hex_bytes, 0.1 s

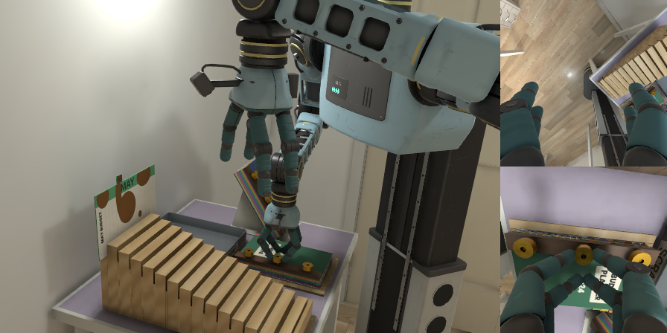R 106 601 1076, 0 100 0, -97 0 24, 18, tips 18 -17 131, 19 17 131, -19 6 127, -19 -8 127. L 21 219 620, 0 100 0, -40 0 92, 112, tips 19 66 131, 19 -66 131, -19 -66 131, -19 66 131. Base. Camera 663, 2 33 94, 100 -6 0

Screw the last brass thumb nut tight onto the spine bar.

80F7D48017FB800AD1F78800800800800800800800800800800800800800800800800800800000800800800800800800800800800800800800800800800
